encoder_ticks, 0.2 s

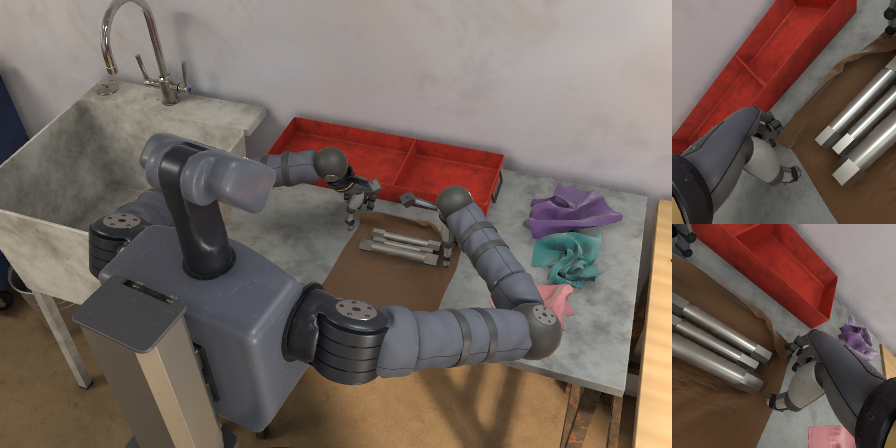R joints 62 45 -67 100 51 -75 45, 579 -197 21, -14 -1 -99, 98 11 -14, 47, tips 15 4 124, 15 89 125, 7 44 74, -10 40 66, -21 39 59. L joints 68 22 -73 90 45 -82 58, 588 40 20, -14 2 -99, -98 11 14, 39, tips 15 -9 125, 15 -84 125, 7 -44 74, -10 -41 65, -21 -39 59. Torso joints 608. Base. Camera -472 -558 1141, 62 39 -68, 48 -87 -6
2757,2559,1291,3185,2632,1193,2563,47,15,4,124,15,89,125,7,44,74,-10,40,66,-21,39,59,2818,2299,1212,3076,2558,1117,2706,39,15,-9,125,15,-84,125,7,-44,74,-10,-41,65,-21,-39,59,608,0,0,2048

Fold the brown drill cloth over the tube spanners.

2757,2558,1290,3183,2632,1194,2562,46,15,7,124,15,88,125,7,43,74,-10,40,65,-21,39,59,2817,2299,1211,3075,2557,1118,2706,41,15,-9,125,15,-85,125,7,-43,73,-10,-41,66,-21,-39,59,608,0,0,2048
